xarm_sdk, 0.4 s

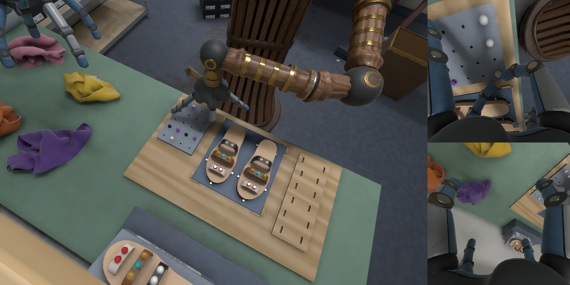R 555 -607 350, 28 1 -96, 47 87 14, 195, tips 0 -110 179, 109 0 179, 0 109 179, -109 0 179. L 492 -205 52, 0 1 -100, -98 -21 0, 21, tips 0 20 163, 144 0 160, 0 -20 162, -144 0 160. Camera 945 -174 743, -42 0 -91, -13 99 6
right.set_servo_cartesian([555.2, -607.4, 350.4, 171.5, 13.8, 149.6])
right.set_gripper_position(850)
right.move_thumb(0.0, -109.6, 178.9)
right.move_index(109.4, 0.0, 179.0)
right.move_middle(0.0, 109.4, 179.0)
right.move_ring(-109.4, 0.0, 179.0)
left.set_servo_cartesian([491.5, -205.4, 51.7, -179.9, 0.3, -77.7])
left.set_gripper_position(91)
left.move_thumb(0.0, 20.1, 162.6)
left.move_index(143.5, 0.0, 159.8)
left.move_middle(-0.1, -20.4, 162.5)
left.move_ring(-143.9, 0.0, 159.5)

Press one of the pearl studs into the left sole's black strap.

right.set_servo_cartesian([555.3, -607.5, 350.2, 171.5, 13.8, 149.6])
left.set_servo_cartesian([491.8, -206.4, 28.0, -179.9, 0.3, -77.7])
left.set_gripper_position(90)
left.move_thumb(0.0, 19.9, 162.2)
left.move_index(146.8, 0.0, 156.7)
left.move_middle(-0.1, -20.0, 162.1)
left.move_ring(-146.3, 0.0, 157.2)
